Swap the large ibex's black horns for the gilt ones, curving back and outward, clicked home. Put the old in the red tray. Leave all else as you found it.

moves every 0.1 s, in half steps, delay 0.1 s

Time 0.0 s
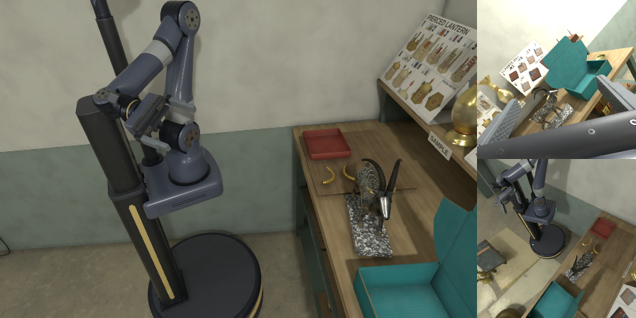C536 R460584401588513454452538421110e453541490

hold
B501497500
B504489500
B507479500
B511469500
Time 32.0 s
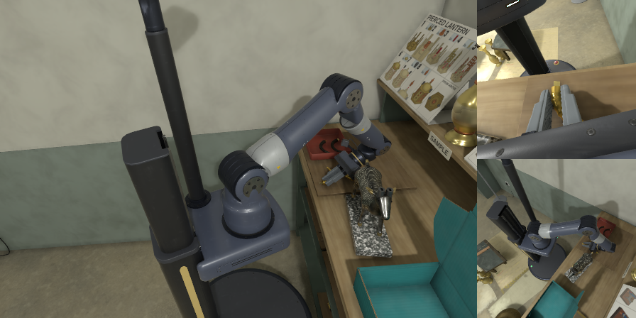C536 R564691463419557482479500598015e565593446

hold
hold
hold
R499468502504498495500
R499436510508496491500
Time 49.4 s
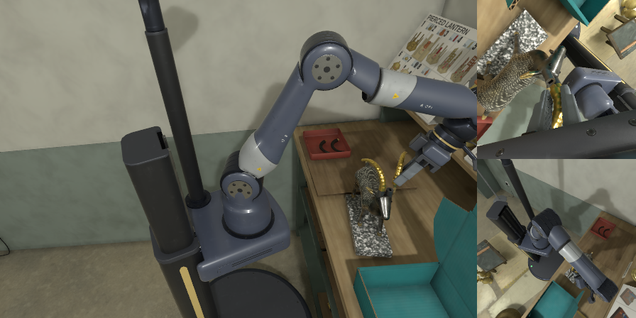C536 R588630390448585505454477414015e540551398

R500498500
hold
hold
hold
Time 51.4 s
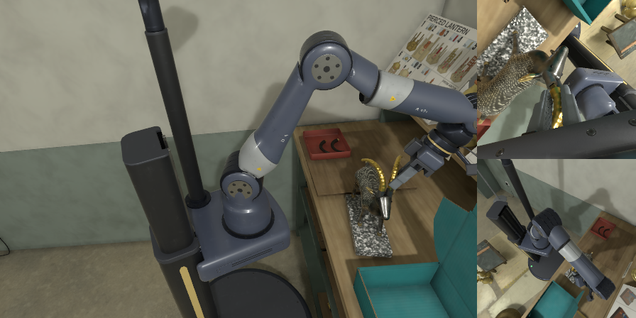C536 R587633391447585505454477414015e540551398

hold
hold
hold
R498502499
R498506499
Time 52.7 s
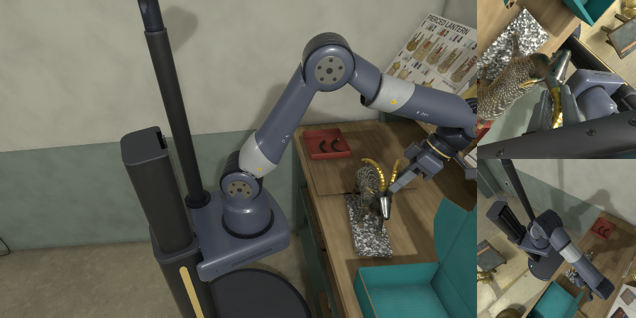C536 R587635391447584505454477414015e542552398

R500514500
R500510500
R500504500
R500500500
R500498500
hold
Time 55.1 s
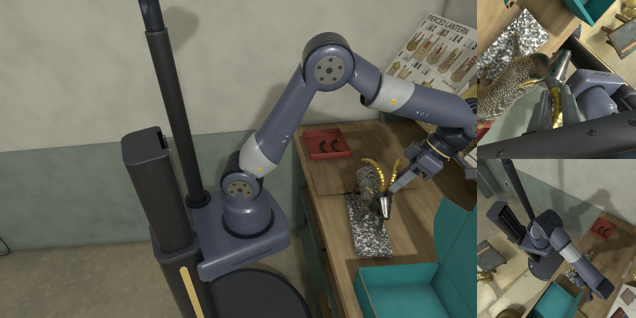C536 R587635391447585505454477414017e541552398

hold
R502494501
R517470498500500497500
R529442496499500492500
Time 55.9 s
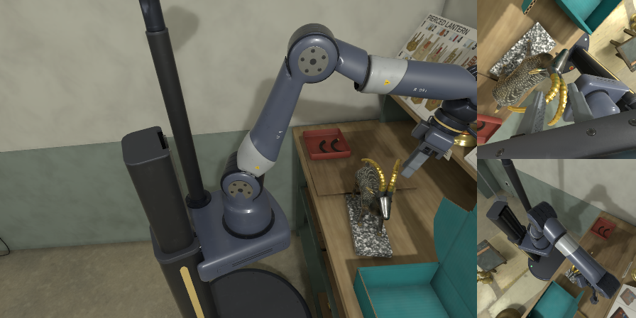C536 R590617390471596502450487414043e520541401

R427444512491496435500
R423448514491494435500
R426450514490494437500
R443458512493496450500
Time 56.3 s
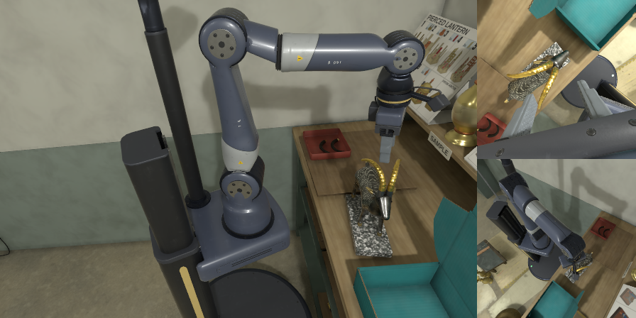C536 R575605393521598496452507412060e474538408

R472478505496498476500
R494494501499500494500
hold
hold
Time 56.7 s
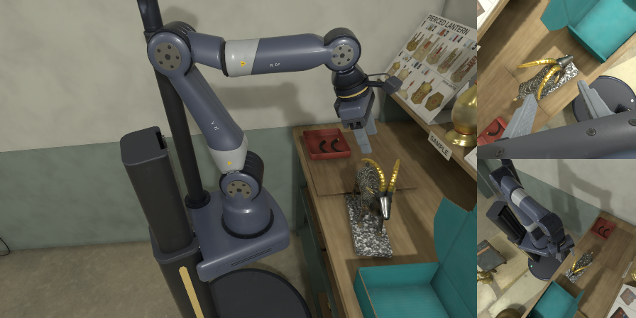C536 R569601394537593494455513412060e464541409

hold
hold
R503502500
hold
R501500498
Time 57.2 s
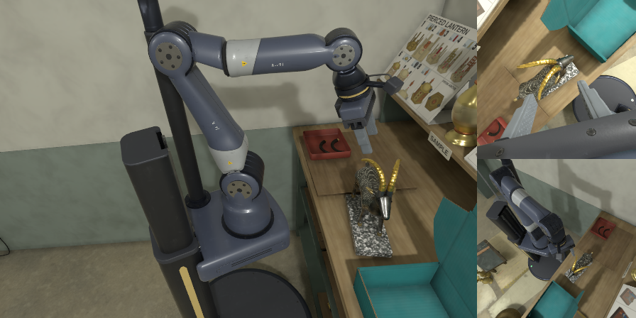C536 R569601394537593494455512412060e464541409

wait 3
R500498500
R500498500498500499500
hold
hold
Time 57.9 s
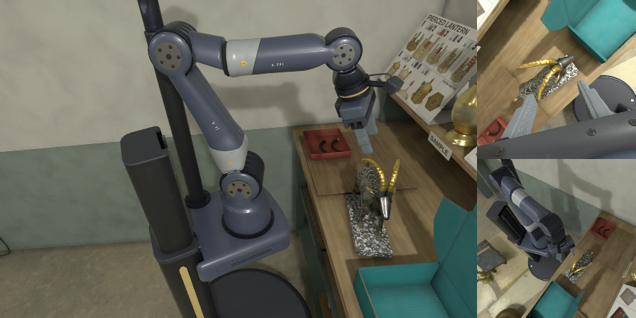C536 R569601394537593494455512412060e464541409

hold
hold
hold
hold
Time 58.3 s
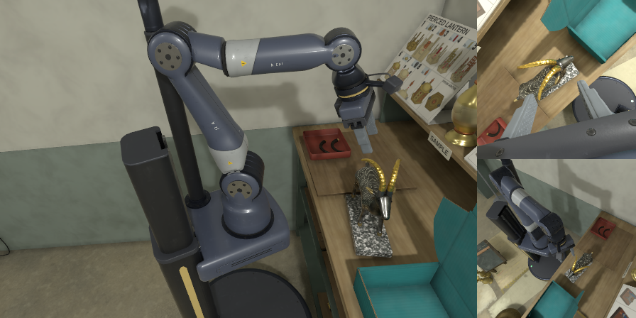C536 R569601394537593494455512412060e464541409

hold
hold
R500500500
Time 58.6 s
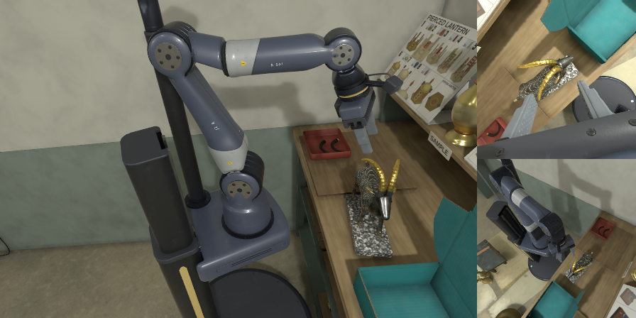C536 R569601394537593494455512412060e464541409

done
